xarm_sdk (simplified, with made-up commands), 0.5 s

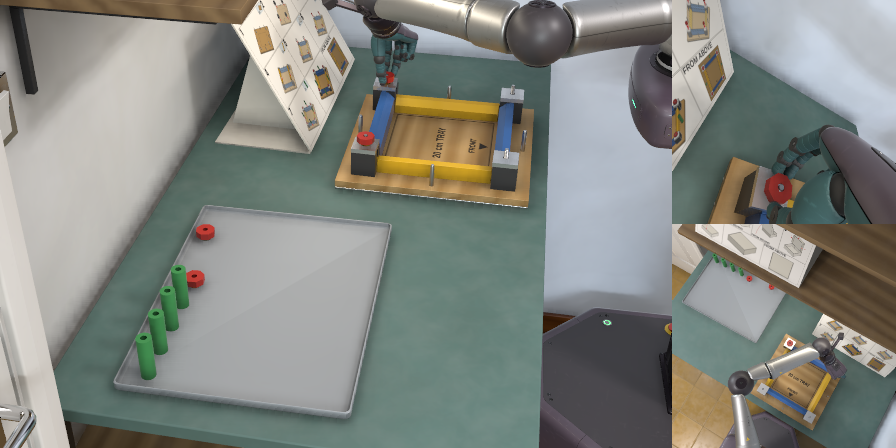R 612 -104 894, 1 0 -100, -26 -97 0, 29, tips 13 26 124, 25 68 126, 7 72 126, -10 43 56, -22 42 51. Base. Camera 414 1659 1755, 14 -81 -57, -99 -17 0
arm.set_servo_cartesian([611.9, -103.7, 893.8, -180.0, -0.8, -14.8])
arm.set_gripper_position(258)
arm.move_thumb(12.6, 25.9, 124.0)
arm.move_index(25.0, 68.0, 126.2)
arm.move_middle(7.5, 72.2, 126.3)
arm.move_ring(-10.4, 42.5, 55.7)
arm.move_little(-21.8, 41.8, 51.0)
base.move(0.0, 0.0, 0.0)

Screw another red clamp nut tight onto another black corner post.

arm.set_servo_cartesian([610.3, -102.6, 893.0, -180.0, -0.2, -15.1])
arm.set_gripper_position(368)
arm.move_thumb(14.6, 18.9, 124.0)
arm.move_index(23.8, 75.4, 125.4)
arm.move_middle(6.6, 74.7, 125.3)
arm.move_ring(-10.3, 41.1, 61.9)
arm.move_little(-21.4, 39.0, 55.7)
base.move(0.1, -0.1, 0.0)
